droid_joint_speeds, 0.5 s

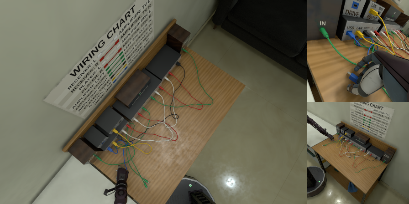R joints 109 -6 140 111 3 -5 -77, 416 -426 19, 26 -8 -96, -29 -96 0, 18, tips 13 18 105, 18 62 106, 4 34 94, -8 34 55, -18 33 50. Torso joints 560. Base. Camera 187 -525 1240, -3 -24 -97, -99 14 0

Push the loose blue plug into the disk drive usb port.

[-0.03, 0.05, -0.01, -0.04, -0.02, -0.02, 0.00, 0.77, 0.000, 0.000, 0.000, 0.000, 0.000, 0.000, 0.000, 0.000, 0.000, 0.000, 0.000, 0.000, 0.000, 0.000, 0.000, 0.000, 0.000, 0.000, 0.000]
